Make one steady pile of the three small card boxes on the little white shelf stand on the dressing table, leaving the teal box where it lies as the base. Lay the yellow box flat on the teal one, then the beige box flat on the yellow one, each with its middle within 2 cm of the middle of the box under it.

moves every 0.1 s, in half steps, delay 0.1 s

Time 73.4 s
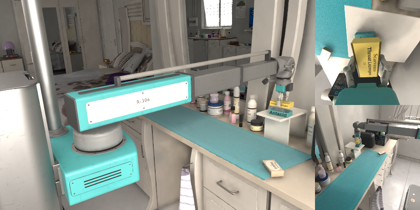C516 R648605577500600500574500567049e628557563

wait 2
R500504500
R500516500e499516502
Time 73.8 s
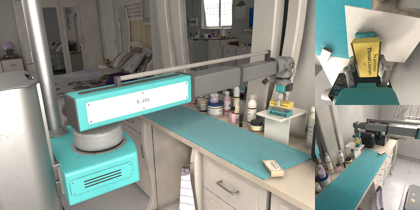C516 R648605577500600500574500567049e627557563

R500526500e499528502
R500528500e499528502
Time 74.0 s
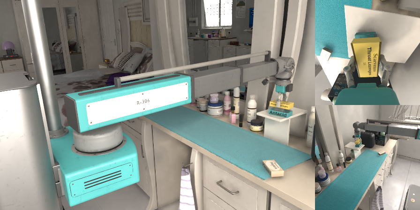C516 R648607577500600500574500567049e628558563

R500516500e499518502
hold
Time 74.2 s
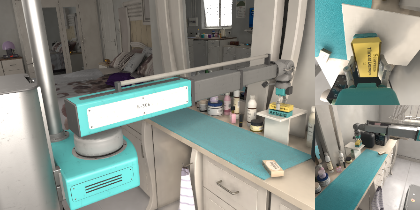C516 R648610577500600500574500567049e628561563

hold
R500500500500500500521
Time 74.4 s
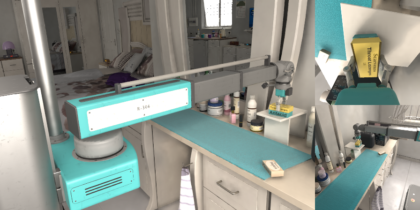C516 R648611577500600500574500567049e628562563

hold
hold
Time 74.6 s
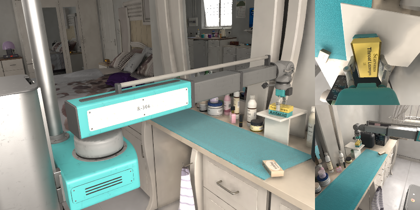C516 R648611577500600500574500567050e628562563

hold
hold
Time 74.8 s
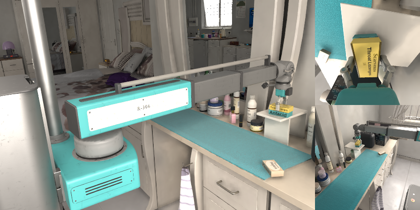C516 R648611577500600500574500567061e628562563

hold
hold
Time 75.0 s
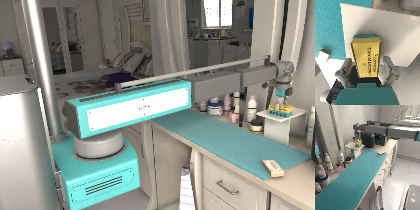C516 R648611577500600500574500567070e628562563

hold
R500496500
R500484500e499486502
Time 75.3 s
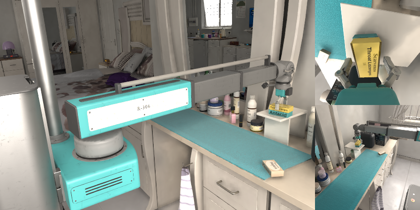C516 R648611577500600500574500567070e628562563

R498468499e499470502
R498458499e500460500
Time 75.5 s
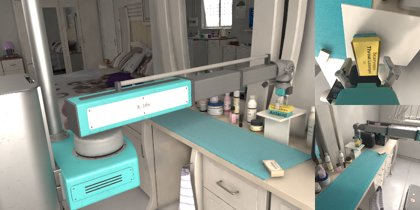C516 R648609577500600500574500567070e628561563

R500460500e500462500
R500474500e500474500
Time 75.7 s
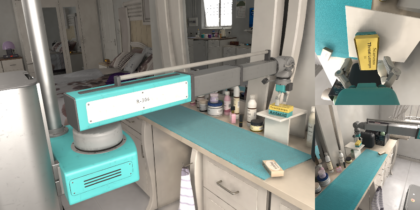C516 R648604577500600500574500567070e627556563

hold
hold
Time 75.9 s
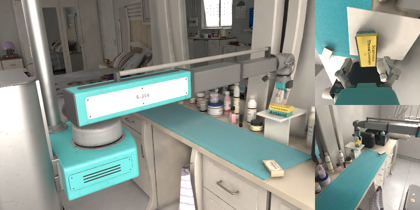C516 R648602577500600500574500567070e627553563

hold
hold
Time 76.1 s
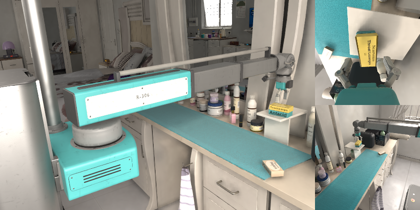C516 R648602577500600500574500567070e627553563

hold
R492500482500506500500
R481500459500512500500
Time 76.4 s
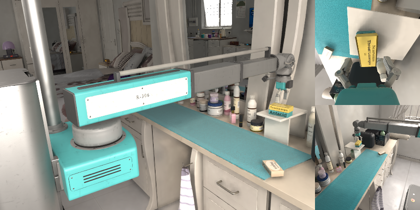C516 R648602577500600500575500567070e627553563

R469498433500520500500
R460498419500524500500
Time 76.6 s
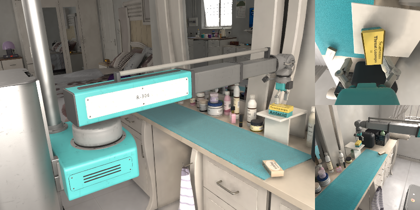C516 R646602571500600500578500562070e625553559

R456500411500526500500
R457500409498526499500
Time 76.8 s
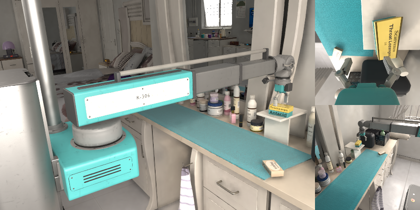C516 R641602562500600500584500554070e621553551

R456500411498526499500
R458500412500526500500
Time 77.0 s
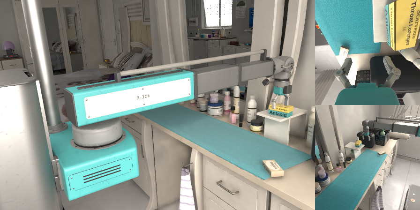C516 R636602553500600500589500546070e616553542

R456500411500528500500
R456500411500528500500
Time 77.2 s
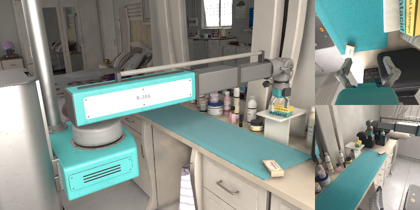C516 R632602543500600500593500537070e611553533

R456500411500526500500
R457500409499526502500
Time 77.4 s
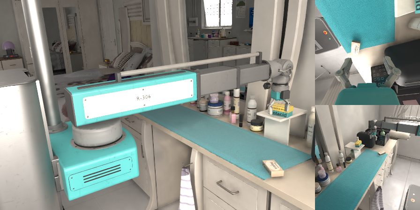C516 R627602533501600500596499527070e606553524

R459500410497526501500
R459500414498526499500
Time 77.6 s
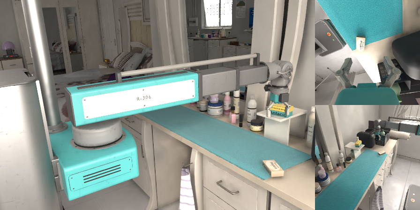C516 R622602524500600500598500517070e601553515

R466500430500522500500
R476500450500516500500
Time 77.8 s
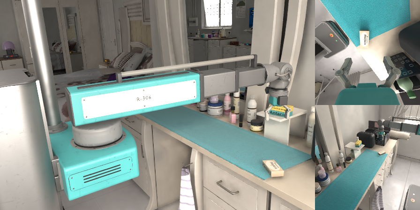C516 R618602515500600500600500508070e596553507

R488500476
hold
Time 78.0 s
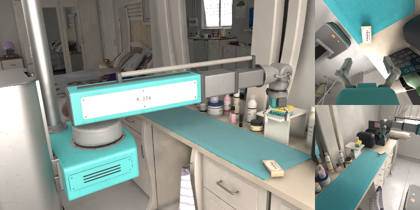C516 R616602510500600500600500503070e593553501

R500500500
hold
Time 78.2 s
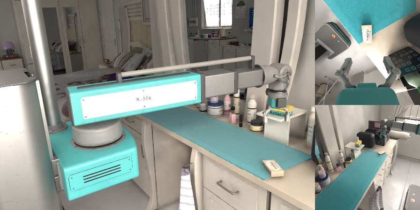C516 R615602510500600500600500503070e592553500

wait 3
R502500501
hold
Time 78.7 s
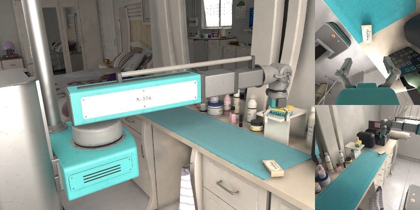C516 R615602510500600500600500503070e592553501

hold
hold
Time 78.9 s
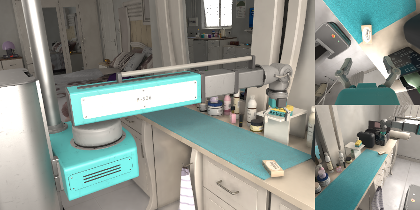C516 R616602510500600500600500503070e592553501

hold
R500506500e500506500
R500516500e500518500
R500530500e500530500
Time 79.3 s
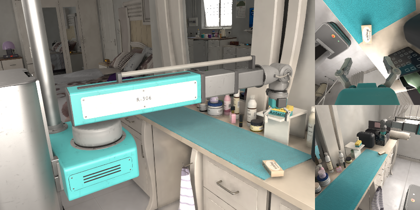C516 R616602510500600500600500503070e592553501

R500542500e500540500
R500552500e500544500
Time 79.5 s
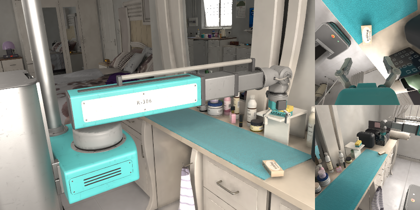C516 R616605510500600500600500503070e592556501

R500560500e500546500
R500556500e500544500
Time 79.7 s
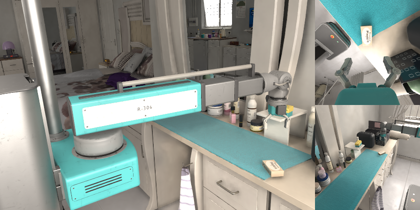C516 R616610510500600500600500503070e592561501

R500558500e500544500
R500556500e500544500
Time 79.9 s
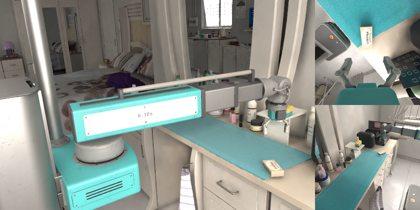C516 R616615510500600500600500503070e592566501

R498558499e500544500
R498556499e500544500
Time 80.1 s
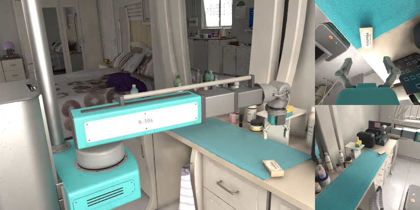C516 R616620510500600500600500503070e592571501

R500558500e500544500
R500558500e502544501
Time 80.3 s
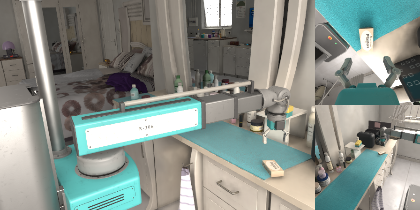C516 R616625510500600500600500503070e592576501

R500558500e502544501
R500558500e502544501
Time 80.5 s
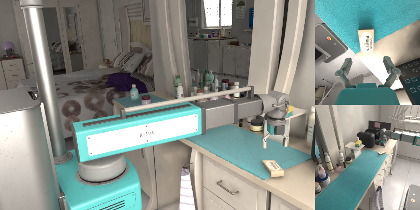C516 R616630510500600500600500503070e592581501

R500558500e502544501
R500556500e500544500
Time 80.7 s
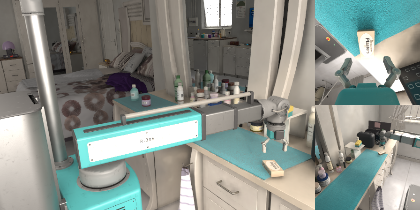C516 R616635510500600500600500503070e592586501

R500548500e500544500
R500536500e502536501
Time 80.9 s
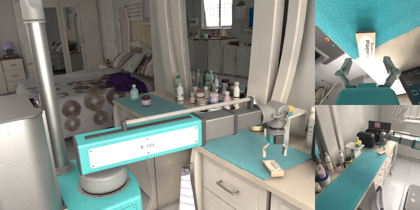C516 R616640510500600500600500503070e592591501

R500518500e500518500
hold
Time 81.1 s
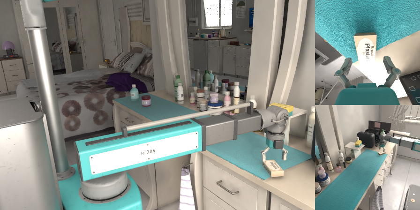C516 R616645510500600500600500503070e592596501

hold
R500500500
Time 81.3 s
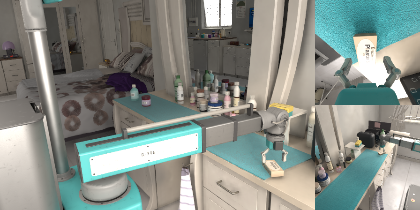C516 R616645510500600500600500503070e592596501

R500512500e500512500
R500528500e500528500
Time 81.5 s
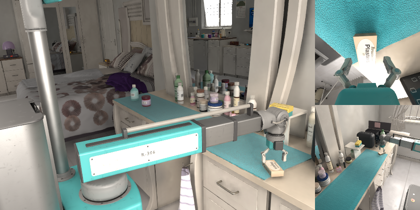C516 R616645510500600500600500503070e592596501

R500538500e500538500
R500536500e500536500
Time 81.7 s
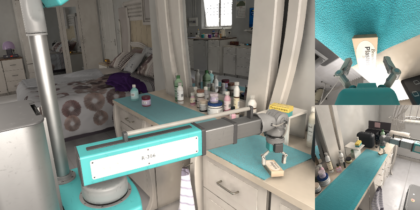C516 R616649510500600500600500503070e592599501

R501522498e500524500
hold
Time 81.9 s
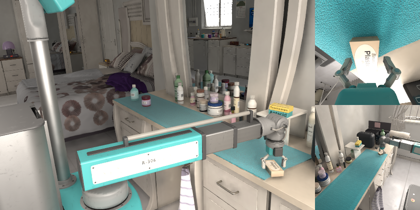C516 R616653510500600500600500503070e592603501

R500500500
hold
hold
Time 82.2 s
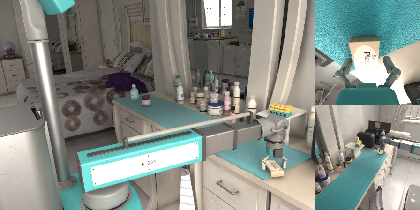C516 R616653510500600500600500503070e592604501

hold
R500498500500500500478
hold
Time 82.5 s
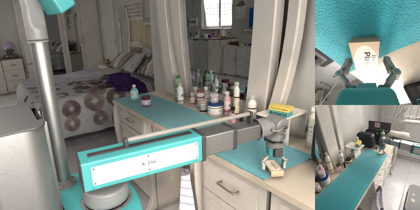C516 R616653510500600500600500503070e592604501

hold
hold
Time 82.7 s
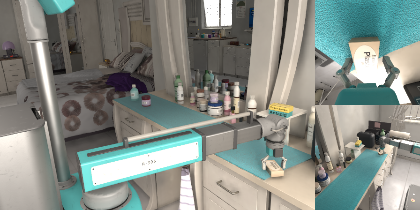C516 R616653510500600500600500503065e592604501

hold
hold
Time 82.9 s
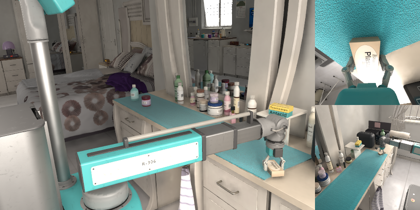C516 R616653510500600500600500503050e592604501

R500500500500500500496
hold
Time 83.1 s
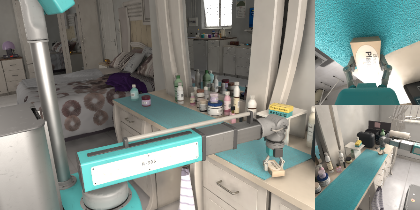C516 R616653510500600500600500503050e592604501

hold
hold
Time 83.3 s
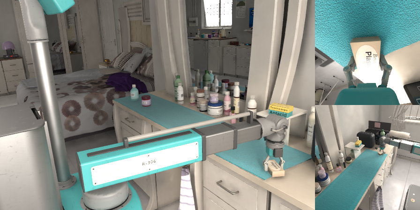C516 R616653510500600500600500503049e592604501

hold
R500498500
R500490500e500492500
